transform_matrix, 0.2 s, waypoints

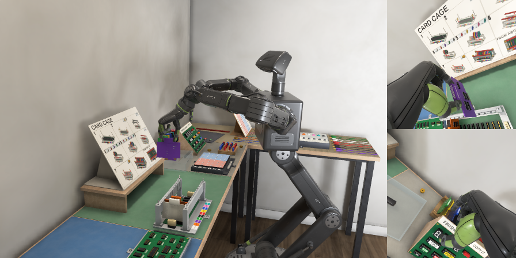R 491 -352 230, -2 1 -100, 99 -13 -2, 38, tips 15 10 124, 15 83 125, 7 44 74, -10 40 66, -21 39 60. L 527 287 293, 1 0 -100, -100 2 -1, 21, tips 15 -21 124, 16 -70 125, 6 -45 63, -11 -43 56, -22 -41 51. Base. Camera 392 1639 702, 2 -97 -26, -100 -3 2
right matrix: 0.131 0.991 -0.022 0.491 0.991 -0.131 0.008 -0.352 0.005 -0.023 -1.000 0.230; gripper: 0.038; thumb: 0.015 0.010 0.124; index: 0.015 0.083 0.125; middle: 0.007 0.044 0.074; ring: -0.010 0.040 0.066; little: -0.021 0.039 0.060
left matrix: -0.023 -1.000 0.008 0.527 -1.000 0.023 0.001 0.287 -0.002 -0.008 -1.000 0.293; gripper: 0.021; thumb: 0.015 -0.021 0.124; index: 0.016 -0.070 0.125; middle: 0.006 -0.045 0.063; ring: -0.011 -0.043 0.056; little: -0.022 -0.041 0.051
base: 0.000 0.000 0.000

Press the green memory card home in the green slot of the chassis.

right matrix: 0.149 0.989 -0.023 0.505 0.989 -0.148 0.009 -0.358 0.005 -0.024 -1.000 0.222; thumb: 0.015 0.009 0.124; index: 0.015 0.084 0.125; middle: 0.007 0.043 0.073; ring: -0.010 0.040 0.065
left matrix: -0.023 -1.000 0.008 0.527 -1.000 0.023 0.004 0.285 -0.004 -0.008 -1.000 0.294; gripper: 0.006; thumb: 0.019 -0.059 0.110; index: 0.021 -0.033 0.110; middle: 0.006 -0.045 0.062; little: -0.021 -0.041 0.051
